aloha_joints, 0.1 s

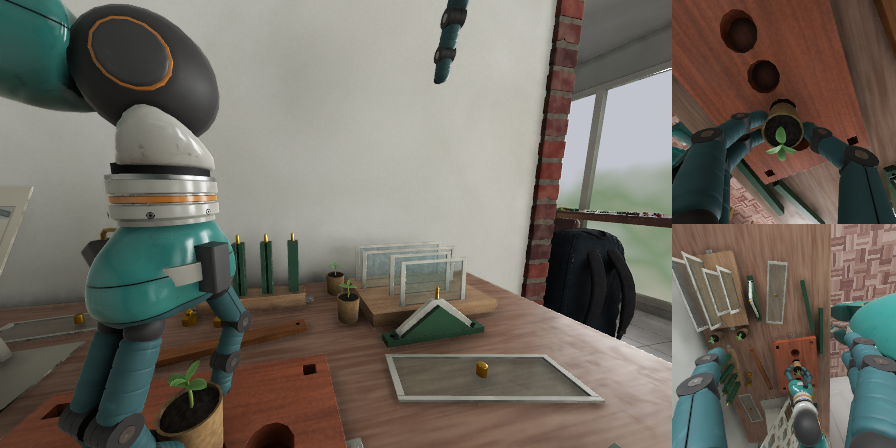R joints -24 142 63 92 135 -101 -124, 358 -256 401, 0 -1 -100, -97 25 0, 126, tips 0 -75 146, 12 74 147, -12 74 147. L joints 102 38 -88 108 -85 74 49, 379 12 82, 0 -1 -100, 77 -64 1, 36, tips 0 27 146, 12 -26 147, -12 -26 147. Torso joints 482. Base. Head -22 8. Camera 194 -35 247, 92 -37 -14, -37 -93 0
[1.781, 0.672, -1.542, 1.877, -1.484, 1.296, 0.853, 0.28, 0.000, 0.027, 0.146, 0.012, -0.026, 0.147, -0.012, -0.026, 0.147, -0.418, 2.470, 1.102, 1.612, 2.364, -1.764, -2.164, 1.00, 0.000, -0.075, 0.146, 0.012, 0.074, 0.147, -0.012, 0.074, 0.147, 0.482, 0.000, 0.000, 0.000, -0.382, 0.140]

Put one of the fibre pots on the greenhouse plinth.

[1.779, 0.671, -1.544, 1.876, -1.487, 1.295, 0.854, 0.17, 0.000, 0.020, 0.144, 0.012, -0.021, 0.146, -0.012, -0.020, 0.146, -0.419, 2.470, 1.102, 1.612, 2.364, -1.763, -2.164, 1.00, 0.000, -0.075, 0.146, 0.012, 0.074, 0.147, -0.012, 0.074, 0.147, 0.482, 0.000, 0.000, 0.000, -0.382, 0.140]
